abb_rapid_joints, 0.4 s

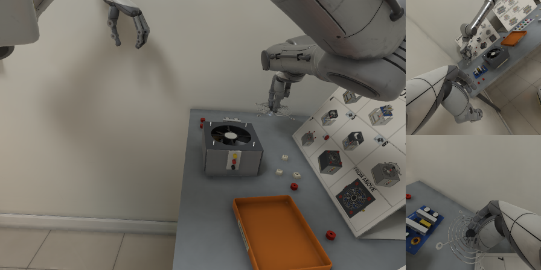R joints 51 38 -64 78 50 -40 23, 759 -154 113, 3 2 -100, 84 54 4, 18, tips 16 33 134, 26 68 136, 7 68 135, -11 47 60. L joints 15 39 -4 133 65 -94 -9, 503 257 270, 0 0 -100, -56 83 0, 49, tips 13 -18 134, 25 -84 135, 6 -84 135, -11 -84 131. Torso joints 849. Base. Camera -1 -447 438, 69 52 -50, 63 -77 7
T_ROB_R: MoveAbsJ [50.7,38.1,-64.4,78.0,50.1,-39.9,22.5], vmax, fine, tool0;
T_ROB_R: g_MoveTo 18.3;
T_ROB_R: Set_thumb [15.7,33.2,134.2];
T_ROB_R: Set_index [25.5,67.6,135.5];
T_ROB_R: Set_middle [6.6,67.8,135.4];
T_ROB_R: Set_ring [-10.7,46.8,60.3];
T_ROB_L: MoveAbsJ [14.5,39.4,-4.1,133.5,64.9,-94.1,-9.3], vmax, fine, tool0;
T_ROB_L: g_MoveTo 49.2;
T_ROB_L: Set_thumb [13.3,-18.5,134.0];
T_ROB_L: Set_index [24.8,-83.9,135.5];
T_ROB_L: Set_middle [6.4,-83.8,135.2];
T_ROB_L: Set_ring [-11.3,-84.4,131.3];
Set_torso [849.0];
Set_base [0.0,0.0,0.0];

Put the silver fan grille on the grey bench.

T_ROB_R: MoveAbsJ [47.2,32.1,-64.9,67.6,46.3,-33.2,21.1], vmax, fine, tool0;
T_ROB_R: g_MoveTo 3.5;
T_ROB_R: Set_thumb [16.2,44.2,131.2];
T_ROB_R: Set_index [24.6,62.5,134.0];
T_ROB_R: Set_middle [6.1,62.3,133.4];
T_ROB_R: Set_ring [-10.7,46.9,60.3];
T_ROB_L: MoveAbsJ [14.5,39.4,-4.0,133.5,64.9,-94.1,-9.3], vmax, fine, tool0;
T_ROB_L: g_MoveTo 49.4;
T_ROB_L: Set_thumb [13.1,-18.2,134.0];
T_ROB_L: Set_index [24.7,-83.9,135.2];
T_ROB_L: Set_middle [6.8,-83.8,135.3];
T_ROB_L: Set_ring [-11.3,-83.9,131.3];
Set_base [0.1,0.0,0.0];
